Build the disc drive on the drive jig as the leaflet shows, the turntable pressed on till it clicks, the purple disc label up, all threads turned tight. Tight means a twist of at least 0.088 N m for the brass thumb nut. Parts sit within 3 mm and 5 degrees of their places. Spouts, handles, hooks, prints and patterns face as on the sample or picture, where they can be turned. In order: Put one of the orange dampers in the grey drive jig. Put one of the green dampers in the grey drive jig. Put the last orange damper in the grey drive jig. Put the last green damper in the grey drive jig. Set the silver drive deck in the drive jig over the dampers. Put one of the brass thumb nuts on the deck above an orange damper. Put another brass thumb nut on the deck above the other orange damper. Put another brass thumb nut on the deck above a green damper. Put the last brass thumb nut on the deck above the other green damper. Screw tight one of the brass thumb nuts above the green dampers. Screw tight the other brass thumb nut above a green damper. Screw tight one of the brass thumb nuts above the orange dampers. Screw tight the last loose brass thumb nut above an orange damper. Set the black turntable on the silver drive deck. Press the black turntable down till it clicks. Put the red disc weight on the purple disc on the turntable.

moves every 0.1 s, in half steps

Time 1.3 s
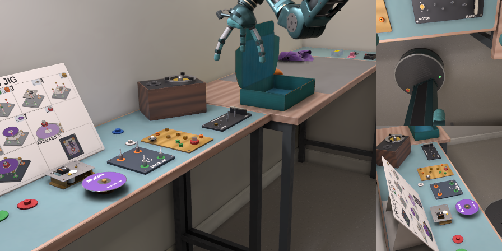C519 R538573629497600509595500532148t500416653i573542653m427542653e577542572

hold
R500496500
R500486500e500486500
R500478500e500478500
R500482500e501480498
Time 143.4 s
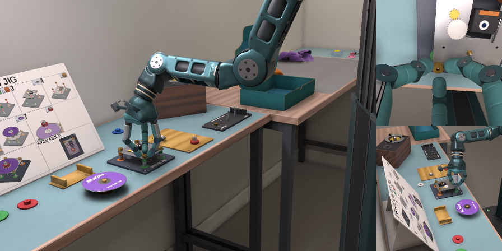C519 R461625551501600500582499557018t500483653i515508652m485509652e534562531

R497498501500384500500
R497500501500386500500
R497500501498386499500
R500500500498384499500
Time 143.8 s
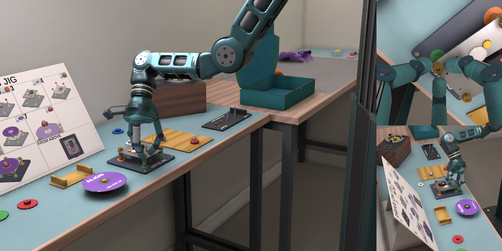C519 R461625551500600500525500597020t500481653i516509652m484509652e521554538

R500498500500384500500
R500498500500386500500
R498498499500386500500
R499500497501386498500
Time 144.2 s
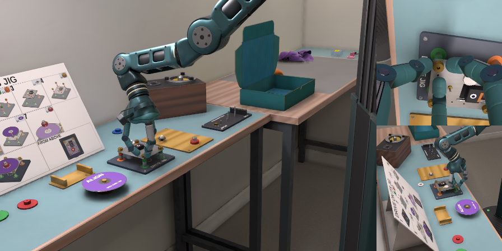C519 R461625551499600500439500579020t500481653i516509652m484509652e506542541

R499500497501384498500
R501500498500384500500
R501500498500386500500
R503500497500386500500
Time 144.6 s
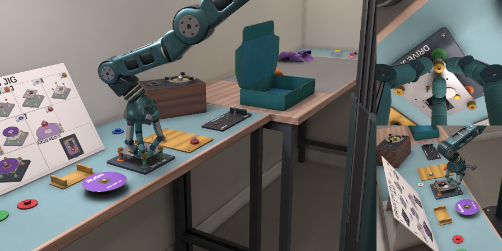C519 R461625551499600500401500510020t500481653i516509652m484509652e500538536

R501498498501386498500
R503500499503386499500
R500500500502386501500
R503502499500384500500
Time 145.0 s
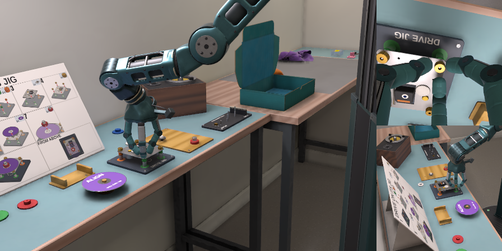C519 R461625551500600500418500443020t500481653i516509652m484509652e510549527

R501500498500384500500
R503500499502384501500
R503500499502386501500
R503502499500386500500
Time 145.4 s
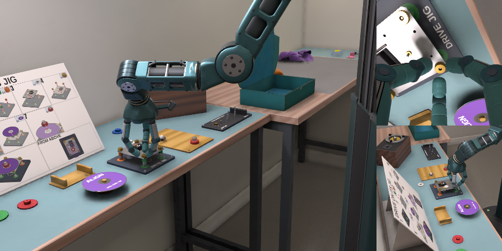C519 R461625551500600500494500400020t500481653i516509652m484509652e524559522

R500502500500386500500
R501500503500386500500
R501500503500388500500
R499500502501406503500
